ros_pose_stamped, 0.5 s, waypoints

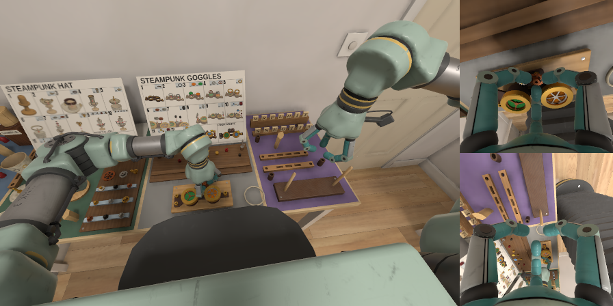R 344 -292 1034, 0 0 -100, -74 67 0, 25, tips 0 -21 132, 18 10 133, -18 10 133. L 391 41 834, 0 0 -100, 26 -97 0, 18, tips 0 18 132, 16 -8 133, -13 -8 132. Base. Head -8 52. Camera 100 -12 1388, 61 -9 -79, -14 -99 0
right_pose: {position: {x: 0.3437, y: -0.2922, z: 1.0342}, orientation: {x: 0.406, y: -0.914, z: -0.002, w: 0.001}}
right_gripper: {position: 0.0252}
right_thumb: {thumb_x: 0.0000, thumb_y: -0.0209, thumb_z: 0.1321}
right_index: {index_x: 0.0177, index_y: 0.0104, index_z: 0.1327}
right_middle: {middle_x: -0.0179, middle_y: 0.0098, middle_z: 0.1325}
left_pose: {position: {x: 0.3907, y: 0.0409, z: 0.8343}, orientation: {x: 0.992, y: 0.130, z: 0.000, w: 0.000}}
left_gripper: {position: 0.0182}
left_thumb: {thumb_x: 0.0000, thumb_y: 0.0182, thumb_z: 0.1322}
left_index: {index_x: 0.0157, index_y: -0.0085, index_z: 0.1327}
left_middle: {middle_x: -0.0131, middle_y: -0.0077, middle_z: 0.1323}
base: {forward: 0.0000, left: 0.0000, turn_left: 0.000}
head: {pan: -0.140, tilt: 0.907}

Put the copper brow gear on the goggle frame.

right_pose: {position: {x: 0.3436, y: -0.2928, z: 1.0341}, orientation: {x: 0.406, y: -0.914, z: -0.002, w: -0.002}}
right_gripper: {position: 0.0257}
right_thumb: {thumb_x: 0.0000, thumb_y: -0.0207, thumb_z: 0.1322}
right_index: {index_x: 0.0178, index_y: 0.0096, index_z: 0.1327}
right_middle: {middle_x: -0.0182, middle_y: 0.0091, middle_z: 0.1325}
left_pose: {position: {x: 0.3909, y: 0.0411, z: 0.8253}, orientation: {x: 0.992, y: 0.130, z: -0.002, w: 0.001}}
left_gripper: {position: 0.0033}
left_thumb: {thumb_x: 0.0000, thumb_y: 0.0151, thumb_z: 0.1303}
left_index: {index_x: 0.0103, index_y: -0.0058, index_z: 0.1295}
left_middle: {middle_x: -0.0080, middle_y: -0.0038, middle_z: 0.1283}
base: {forward: 0.0000, left: 0.0001, turn_left: 0.000}
